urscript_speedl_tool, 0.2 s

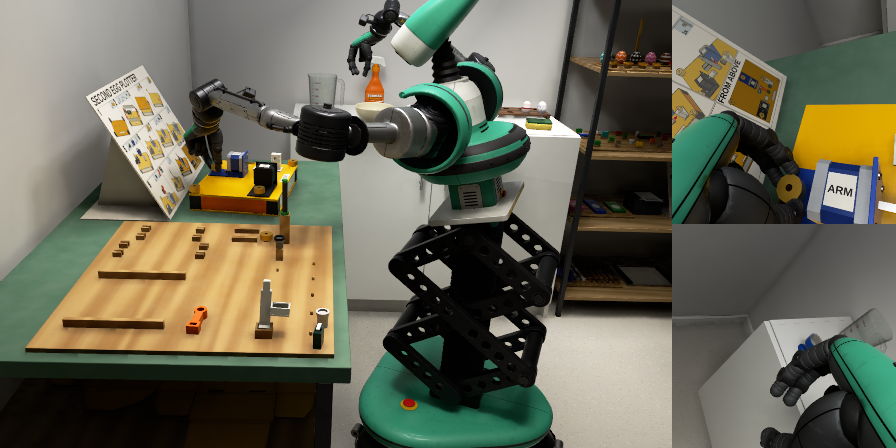R 89 325 2098, 0 100 0, -69 0 72, 26, tips 15 26 124, 24 68 125, 7 67 125, -10 40 66, -22 39 59. L -277 462 1482, 15 98 9, 51 0 -86, 17, tips 15 -31 124, 24 -63 125, 6 -62 124, -10 -40 63, -21 -39 56. Base. Camera 1378, 1 38 92, 100 -3 0

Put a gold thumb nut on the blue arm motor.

speedl(in_tool([0.000, 0.000, 0.000, 0.00, 0.00, 0.00]), a=5) # right
rq_move(185) # right
set_thumb([0.000, 0.000, 0.000]) # right
set_index([0.000, 0.000, 0.000]) # right
set_middle([0.000, 0.000, 0.000]) # right
set_ring([0.000, 0.000, 0.000]) # right
set_little([0.000, 0.000, 0.000]) # right
speedl(in_tool([0.000, -0.001, 0.000, -0.35, 0.00, 1.99]), a=5) # left
rq_move(250) # left
set_thumb([-0.002, 0.011, 0.004]) # left
set_index([0.000, 0.000, 0.000]) # left
set_middle([0.000, 0.000, 0.000]) # left
set_ring([0.000, 0.001, -0.006]) # left
set_little([0.000, 0.000, 0.000]) # left
set_base([0.000, 0.000, 0.00])
